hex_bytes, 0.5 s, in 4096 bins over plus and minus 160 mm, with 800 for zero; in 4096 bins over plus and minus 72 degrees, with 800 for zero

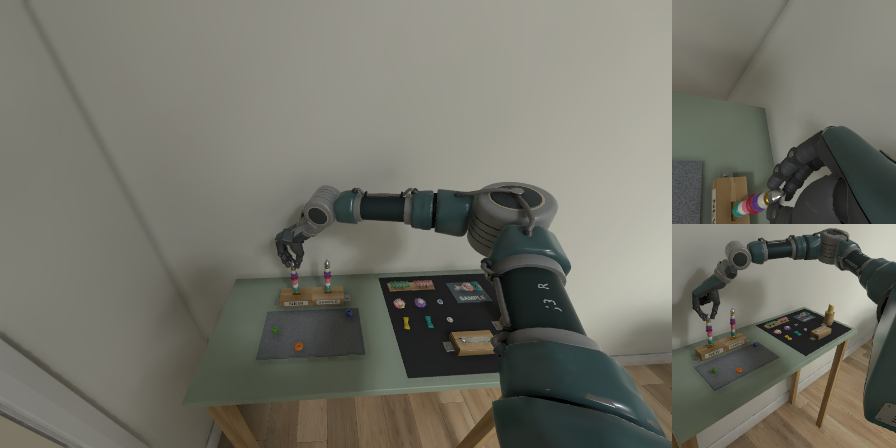R -120 418 470, 1 100 0, -85 1 52, 8, tips 14 33 125, 24 57 126, 6 55 125, -10 42 57, -22 41 52. Base. Camera 573, 0 53 85, 100 0 0

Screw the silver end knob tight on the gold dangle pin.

8187FF7F9806807CF5FFF80381B7FA7F97E87F37F97F47FF80280D7F2800800800800800800
